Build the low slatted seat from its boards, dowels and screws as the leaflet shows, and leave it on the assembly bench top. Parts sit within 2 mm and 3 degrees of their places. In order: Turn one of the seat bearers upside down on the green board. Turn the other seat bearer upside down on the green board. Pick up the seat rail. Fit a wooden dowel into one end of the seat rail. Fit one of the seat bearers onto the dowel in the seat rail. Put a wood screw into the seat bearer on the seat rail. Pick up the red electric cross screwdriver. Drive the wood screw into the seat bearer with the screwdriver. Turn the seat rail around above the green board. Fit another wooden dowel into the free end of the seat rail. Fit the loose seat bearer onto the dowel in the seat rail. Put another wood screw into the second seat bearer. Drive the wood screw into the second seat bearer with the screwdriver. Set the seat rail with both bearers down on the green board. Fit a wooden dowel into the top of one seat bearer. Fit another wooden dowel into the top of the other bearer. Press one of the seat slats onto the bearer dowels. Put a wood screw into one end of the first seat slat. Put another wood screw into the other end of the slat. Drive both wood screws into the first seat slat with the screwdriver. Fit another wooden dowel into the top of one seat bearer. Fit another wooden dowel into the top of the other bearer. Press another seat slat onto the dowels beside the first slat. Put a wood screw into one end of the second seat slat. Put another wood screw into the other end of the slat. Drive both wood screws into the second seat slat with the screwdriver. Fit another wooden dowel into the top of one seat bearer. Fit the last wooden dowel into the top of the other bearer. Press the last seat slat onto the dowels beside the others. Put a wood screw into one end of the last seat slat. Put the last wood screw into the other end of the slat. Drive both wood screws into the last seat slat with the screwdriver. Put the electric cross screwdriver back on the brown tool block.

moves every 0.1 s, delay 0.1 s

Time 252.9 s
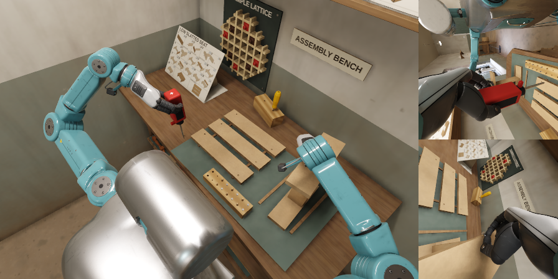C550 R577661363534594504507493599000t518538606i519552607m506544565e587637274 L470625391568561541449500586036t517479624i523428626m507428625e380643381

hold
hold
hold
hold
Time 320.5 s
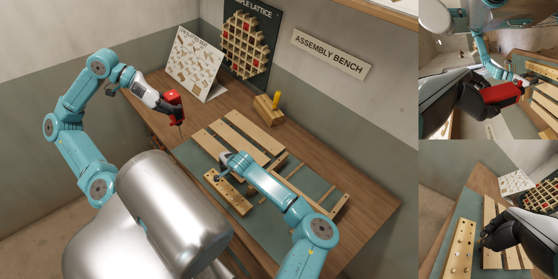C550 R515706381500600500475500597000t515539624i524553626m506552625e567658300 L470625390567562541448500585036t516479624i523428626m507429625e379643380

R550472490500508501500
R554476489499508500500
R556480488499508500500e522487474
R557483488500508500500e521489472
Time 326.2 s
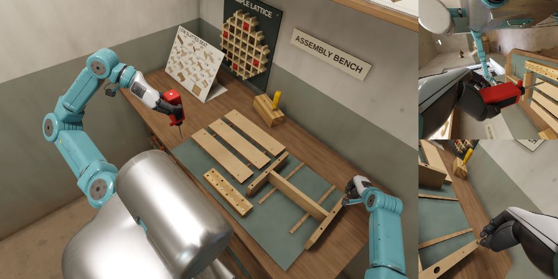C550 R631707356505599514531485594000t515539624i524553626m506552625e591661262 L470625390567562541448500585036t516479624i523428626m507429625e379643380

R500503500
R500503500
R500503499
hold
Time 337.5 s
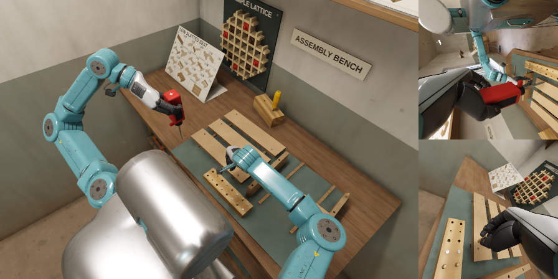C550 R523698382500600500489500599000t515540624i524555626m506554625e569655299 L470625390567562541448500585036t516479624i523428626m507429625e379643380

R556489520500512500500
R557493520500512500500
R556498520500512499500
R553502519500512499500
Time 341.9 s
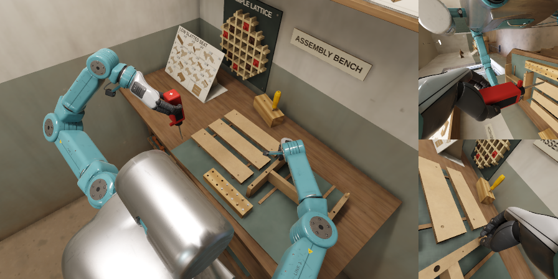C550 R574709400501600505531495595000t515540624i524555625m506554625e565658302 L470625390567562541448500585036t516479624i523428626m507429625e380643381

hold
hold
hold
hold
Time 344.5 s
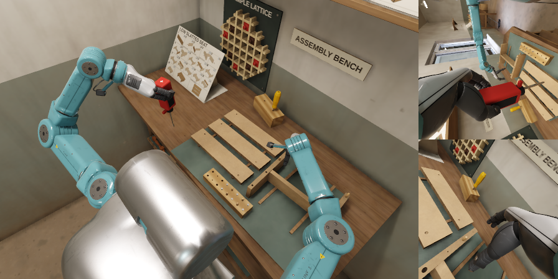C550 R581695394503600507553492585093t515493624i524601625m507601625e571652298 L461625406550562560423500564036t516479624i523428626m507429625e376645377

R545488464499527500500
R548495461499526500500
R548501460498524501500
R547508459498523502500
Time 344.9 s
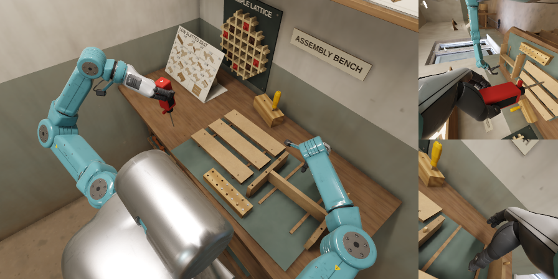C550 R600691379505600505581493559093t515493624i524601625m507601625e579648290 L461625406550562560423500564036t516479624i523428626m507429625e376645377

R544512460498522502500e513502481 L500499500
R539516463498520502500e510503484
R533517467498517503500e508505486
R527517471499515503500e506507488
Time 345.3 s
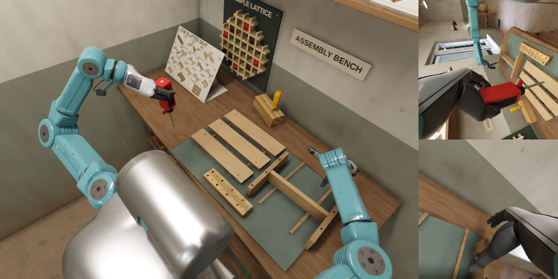C550 R617696363503600501595497532093t515493624i524601625m507601625e584649282 L461625406550562560423500564036t516479624i523428626m507429625e376646377

R519515477499512502500
R510507488
hold
R500500500
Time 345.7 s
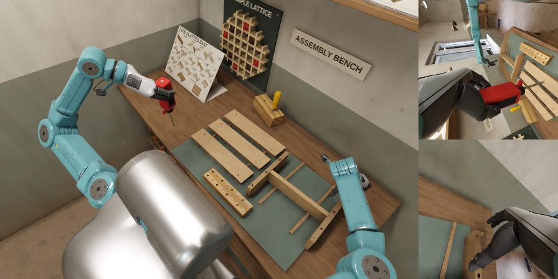C550 R624701355500600500598500519093t515493624i524601625m507601625e586651278 L461625406550562560423500564036t516479624i523428626m507429625e376645377

hold
hold
B502502506
B506506518
B511510532
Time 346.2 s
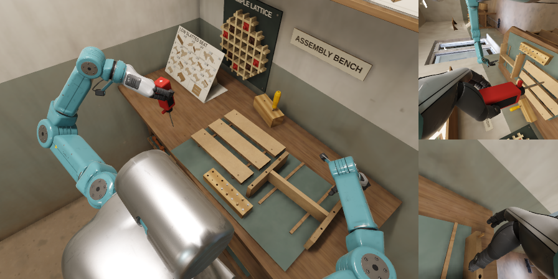C550 R623701358500600500598500520093t515493624i524601625m507601625e586651279 L459625406550562561422500563036t516479624i523428626m507429625e375645377

B515513546
B518516557
B520519565
B522521570
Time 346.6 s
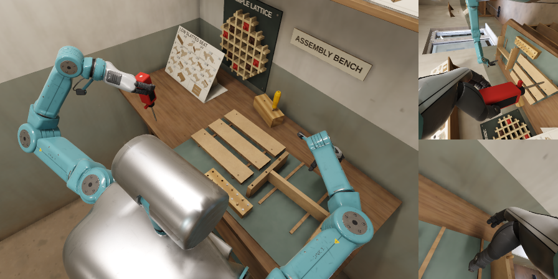C550 R609701390500600500594500535093t515493624i524601625m507601625e584651303 L440625413540562568414500551036t516479624i523428626m507429625e363645372

B522522573
B522521572
B521520567
B518517559
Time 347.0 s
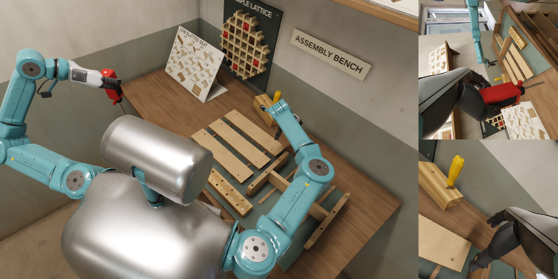C550 R579701432500600500584500554093t515493624i524601625m507601625e574651341 L409625418524562575405500531036t516479624i523428626m507429625e343645361

B515514549
B512511537
B507507523
hold
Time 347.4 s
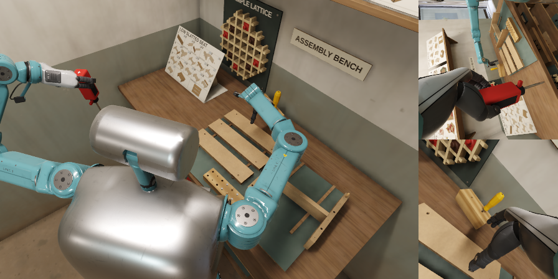C550 R556701455500600500576500565093t515493624i524601625m507601625e562651367 L389625418514562577402500518036t516479624i523428626m507429625e331645351

hold
hold
hold
hold
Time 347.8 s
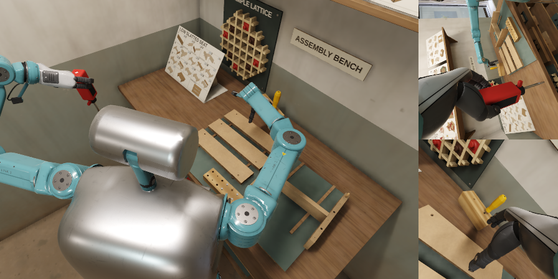C550 R556701455500600500576500565093t515493624i524601625m507601625e561651369 L389625417514562578401500517036t516479624i523428626m507429625e330645350

hold
hold
hold
hold
R499512500
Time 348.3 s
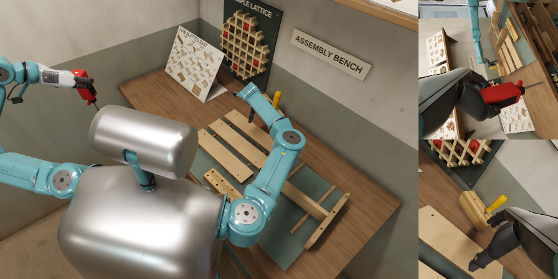C550 R555701455500600500576500566093t515493624i524601625m507601625e561651369 L389625417514562577401500517036t516479624i523428626m507429625e330645350

R497525501
R496533501
R496533501
R497530501
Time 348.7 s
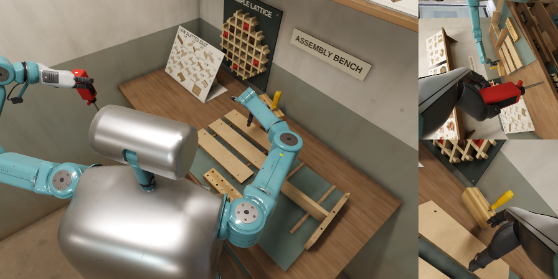C550 R554709456500600500576500566093t515493624i524601625m507601625e560656370 L389625417514562577401500517036t516479624i523428626m507429625e330645350

R498525501
R499515500
hold
R500500500
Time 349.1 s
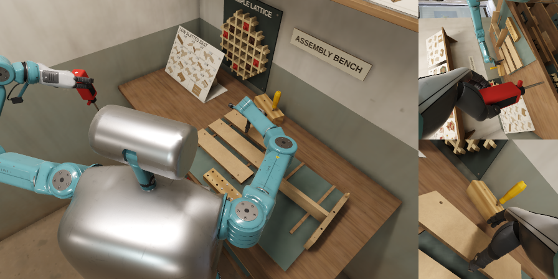C550 R553719456500600500576500566093t515493624i524601625m507601625e557661370 L389625417514562577401500517036t516479624i523428626m507429625e330645350

hold
hold
R500512500
R500523500
R500526499
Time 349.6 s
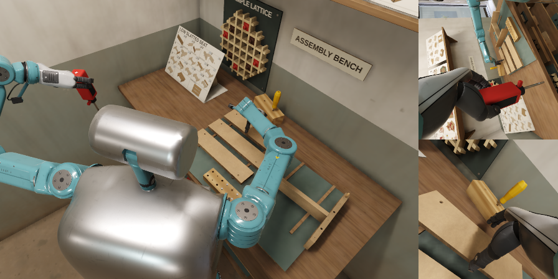C550 R553721456500600500575500566093t515493624i524601625m507601625e557662370 L389625417514562577401500517036t516479624i523428626m507429625e330645350

R501521500e495507501
R500512500
hold
hold
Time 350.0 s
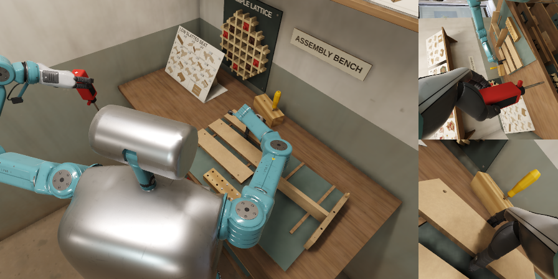C550 R553730456500600500575500566093t515493624i524601625m507601625e555665370 L389625417514562577401500517036t516479624i523428626m507429625e330645350

hold
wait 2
Rt500504500i500495500m500495500
hold
Rt500504500i500496500m500494501
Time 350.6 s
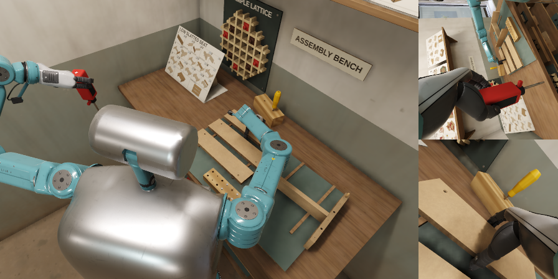C550 R553730456500600500575500566087t515495625i524597626m507598625e555666370 L389625417514562577401500517036t516479624i523428626m507429625e330645350

Rt500504500i500496500m500494501
Rt500504500i500496500m500495500
Rt500501500i500496500m500496500
Rt500498500i500496500m500500499
Ri500496500
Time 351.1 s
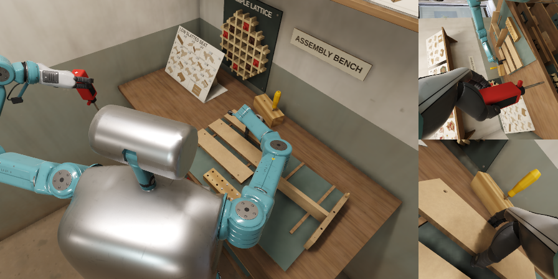C550 R553730456500600500575500566078t515498625i524592626m506592626e555666370 L389625417514562577401500517036t516479624i523428626m507429625e330645350

Rt500508501i500498500m500497500
Rt501525500i499491500m500489499
Rt502539497i499483500m500482498
Rt502541495i499480499m499480497
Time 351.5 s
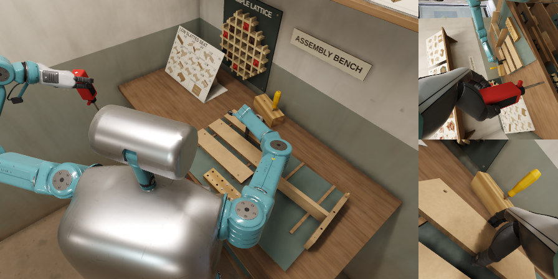C550 R553730456500600500575500566074t515501625i524590625m507591625e555666370 L389625417514562577401500517036t516479624i523428626m507429625e330645350

Ri499478499m499479497
Rt502540495
hold
hold
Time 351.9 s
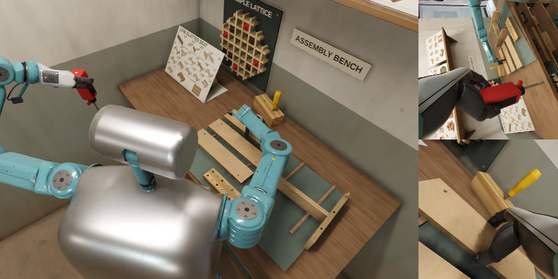C550 R553730456500600500575500566073t515502625i524590625m506590625e555666370 L389625417514562577401500517036t516479624i523428626m507429625e330645350

hold
hold
R501495500
R501487500
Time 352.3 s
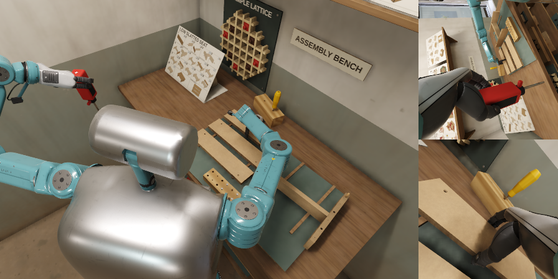C550 R553730456500600500575500566073t515502625i524590625m506590625e555666370 L389625417514562577401500517036t516479624i523428626m507429625e330645350

R500476500
R499467500
R499458500
R500451500
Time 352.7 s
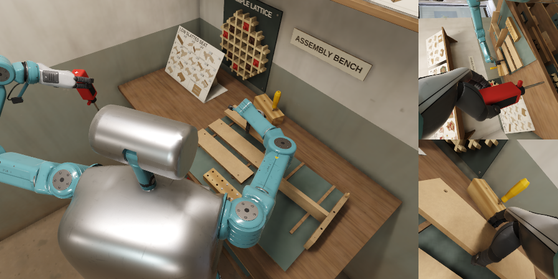C550 R553720456500600500576500566073t515502625i524590625m506590625e557662370 L389625417514562577401500517036t516479624i523428626m507429625e330645350

R496451497499496500500e509475498
R489456493499489500500e514476493
R483465489500484500500
R478475487500481500500
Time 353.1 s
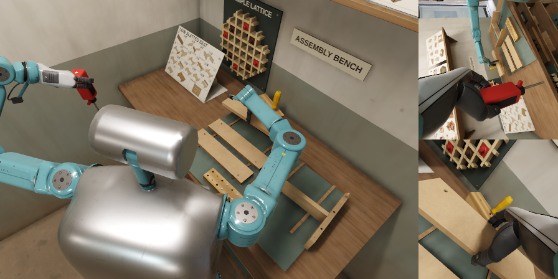C550 R550701454500600500568500573073t515502625i524590625m506590625e561652369 L389625417514562577401500517036t516479624i523428626m507429625e330645350

R476484486500481500500
R476488486499482501500
R478490487499485501500
R481491489500487500500
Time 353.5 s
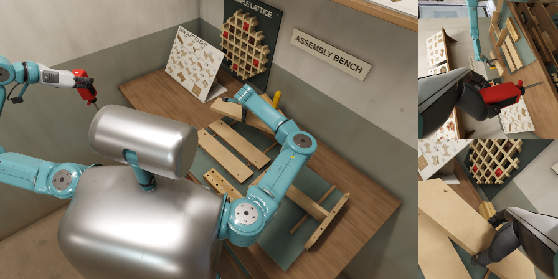C550 R541694448500600500547500588073t515502625i524590625m506590625e568650364 L389625417514562577401500517036t516479624i523428626m507429625e330645350

R486494492500490500500
hold
R499498499
hold
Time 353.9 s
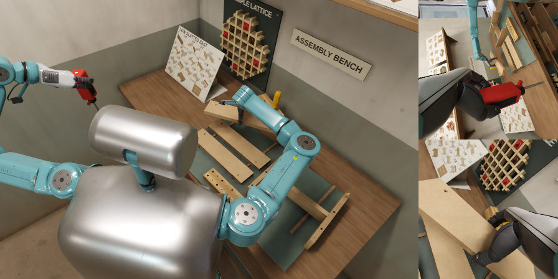C550 R536693446500600500537500593073t515502625i524590625m506590625e570649363 L389625417514562577401500517036t516479624i523428626m507429625e330645350

hold
B499499496
B497494485
B493489469
B489483454
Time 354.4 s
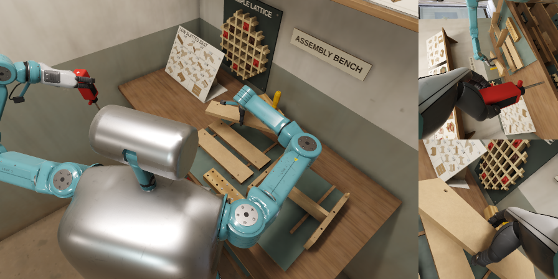C550 R539692444500600500539500592073t515502625i524590625m506590625e571649360 L391626418515562577402500519036t516479624i523428626m507429625e331645352

B486479443
B485476435
B484476431
B484476432
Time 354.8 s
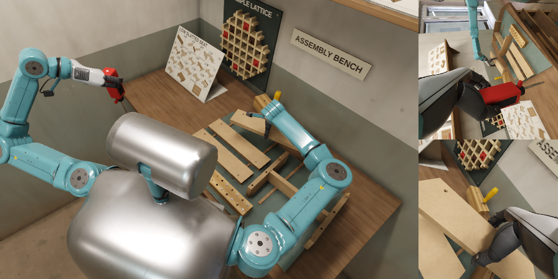C550 R568693421500600500553500585073t515502625i524590625m506590625e586649333 L418625420527562574406500535036t516479624i523428626m507429625e347645364

B485478437
R499498500 B487480445
B490485457
B493490472
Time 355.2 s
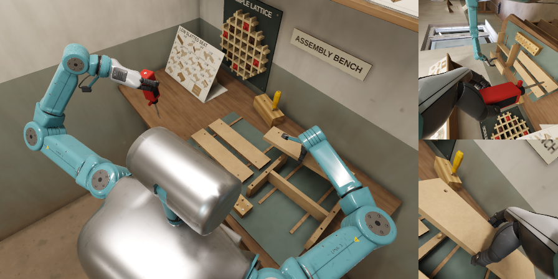C550 R596693388500600500568500573073t515502625i524590625m506590625e597649299 L449625416541562567415500552036t516479624i523428626m507429625e369645375

B497496488
hold
hold
hold
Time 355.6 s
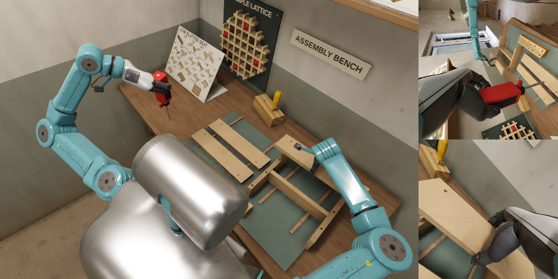C550 R602692379500600500572500569073t515502625i524590625m506590625e598649289 L456625414544562565417500556036t516479624i523428626m507429625e375645378

hold
hold
hold
hold
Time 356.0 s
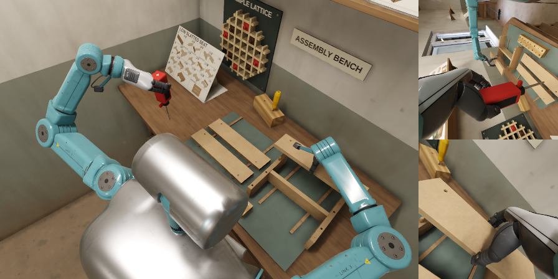C550 R602693379500600500572500569073t515502625i524590625m506590625e598649290 L456625414544562565417500556036t516479624i523428626m507429625e374645378

hold
R500508499
R500518500
R500522500
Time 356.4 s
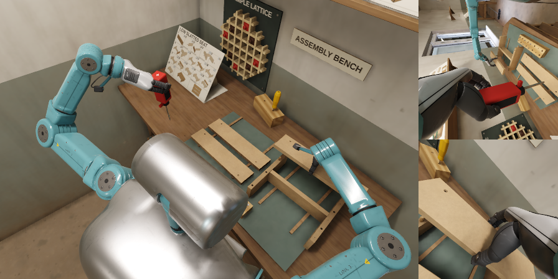C550 R602695379500600500572500569073t515502625i524590625m506590625e598650290 L456625414544562565417500556036t516479624i523428626m507429625e374645378

R500519500
R499514499500500499500
R499511499
R500505500
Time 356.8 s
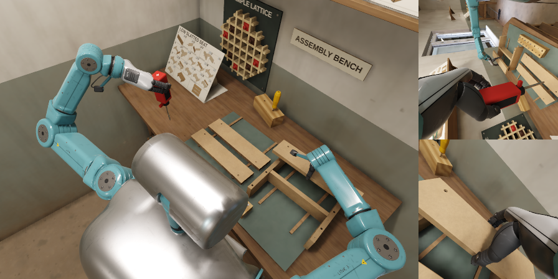C550 R602703379501600500572500569073t515502625i524590625m506590625e598655290 L456625414544562565417500556036t516479624i523428626m507429625e374645378

R500501500
hold
hold
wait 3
R500499499
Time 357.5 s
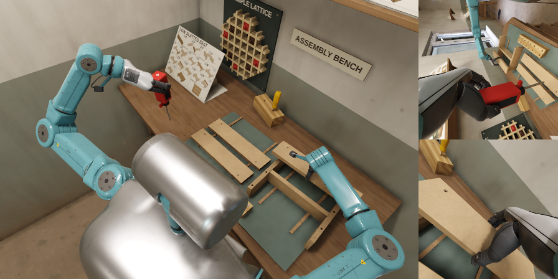C550 R602704379501600500572500569073t515502625i524590625m506590625e598655290 L456625414544562565417500556036t516479624i523428626m507429625e374645378

R500501499
R500502500
R500502500
R499503500
R500504499
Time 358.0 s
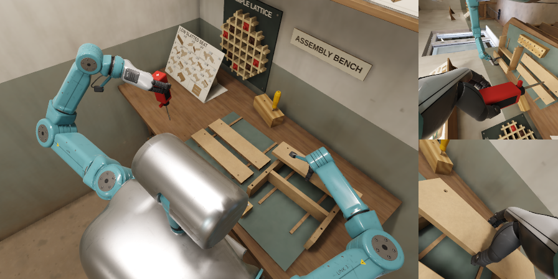C550 R602705379501600500572500569073t515502625i524590625m506590625e598655290 L456625414544562565417500556036t516479624i523428626m507429625e374645378

R500504500
R500504500
R500505499
R500505499
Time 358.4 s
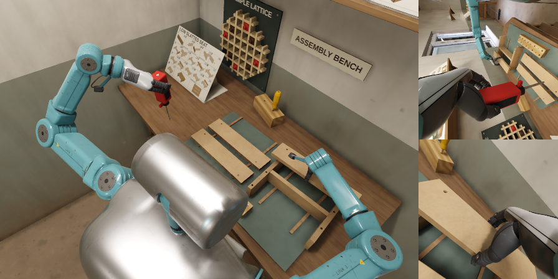C550 R602707379501600500572499569073t515502625i524590625m506590625e598656290 L456625414544562565417500556036t516479624i523428626m507429625e374645378

hold
Rt501540495m500480497
R500504499
hold
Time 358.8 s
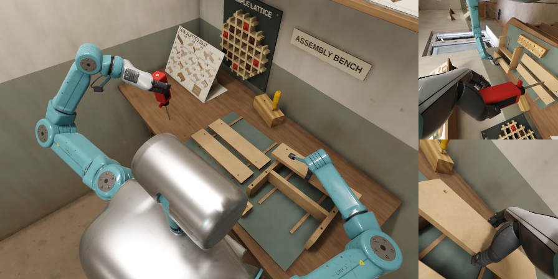C550 R602707379501600500572499569073t515502625i524590625m506590625e598657290 L456625414544562565417500556036t516479624i523428626m507429625e374645378

R500504499500500500500
hold
hold
hold
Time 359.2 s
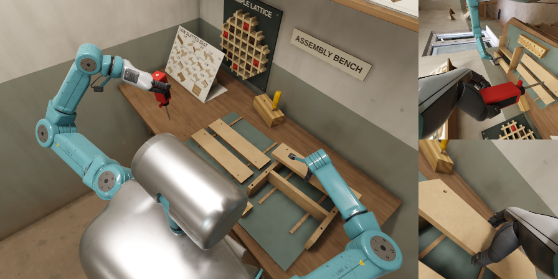C550 R602707379501600500572499569073t515502625i524590625m507590625e598657290 L456625414544562565417500556036t516479624i523428626m507429625e374645378

hold
hold
hold
hold
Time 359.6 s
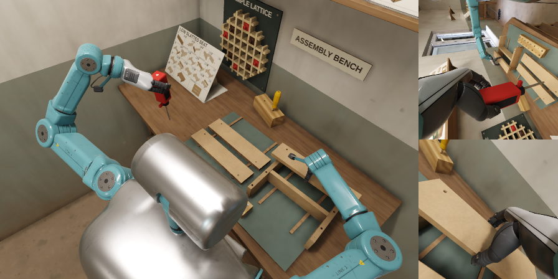C550 R602707379501600500572499569073t515502625i524590625m507590625e598657290 L456625414544562565417500556036t516479624i523428626m507429625e374645378

hold
hold
hold
hold
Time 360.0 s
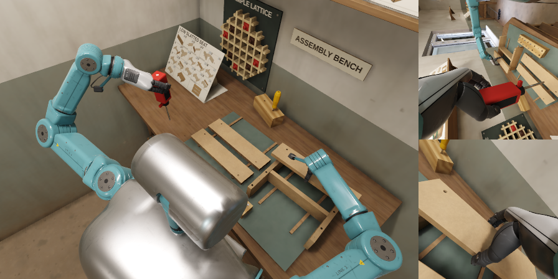C550 R602707379501600500572499569073t515502625i524590625m507590625e598657290 L456625414544562565417500556036t516479624i523428626m507429625e374645378

hold
hold
hold
hold
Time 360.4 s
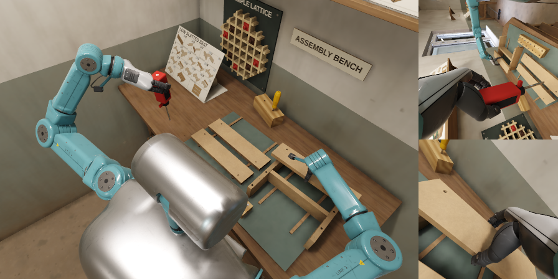C550 R602707379501600500572499569073t515502625i524590625m507590625e598657290 L456625414544562565417500556036t516479624i523428626m507429625e374645378

Rt500525499i499487500m500487499
R500502499t500504500i500498500m500498500
R500501499t500499500i500501500m500501500
R500499499t500499500i500502500m500501500
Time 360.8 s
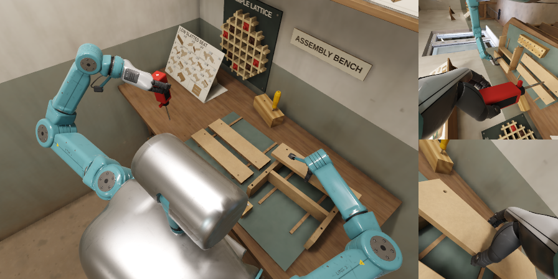C550 R602707379501600500572499569075t515500625i524590625m507590625e598657290 L456625414544562565417500556036t516479624i523428626m507429625e374645378

R500496499t500499500i500502500m500502500
R500492500t500498500i500502500m500502500
R500486500t500497500i500503500m500504500
R500483500i500504500m500504500e501489500
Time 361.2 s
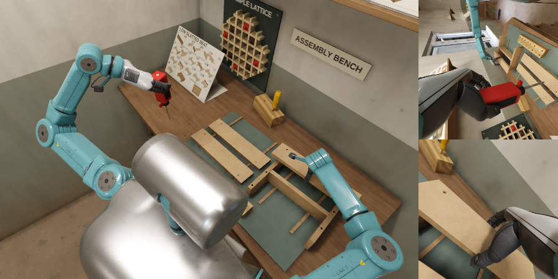C550 R602706379501600500572499569080t515498624i524593625m507593625e598656289 L456625414544562565417500556036t516479624i523428626m507429625e374645378

R500489500t500499500i500504500m500504500
R500496500
hold
hold
